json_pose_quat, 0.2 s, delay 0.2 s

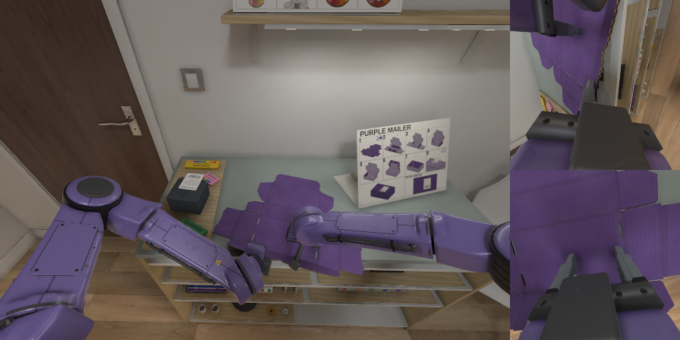R 531 -38 841, 38 -1 -93, -3 -100 0, 71. L 444 86 855, 67 -2 -74, -74 3 -67, 7. Base. Head 14 41. Camera 132 20 1465, 74 19 -65, 24 -97 0
{"right": {"position": [0.531, -0.038, 0.841], "rotation": [0.002, 0.981, -0.017, 0.192], "gripper": 0.071}, "left": {"position": [0.444, 0.086, 0.855], "rotation": [0.250, -0.647, 0.672, -0.259], "gripper": 0.007}, "base": [0.000, 0.000, 0.000], "head": [0.247, 0.707]}

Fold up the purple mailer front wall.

{"right": {"position": [0.531, -0.040, 0.849], "rotation": [0.004, 0.982, -0.018, 0.190]}, "left": {"position": [0.442, 0.086, 0.858], "rotation": [0.246, -0.649, 0.671, -0.259], "gripper": 0.000}}
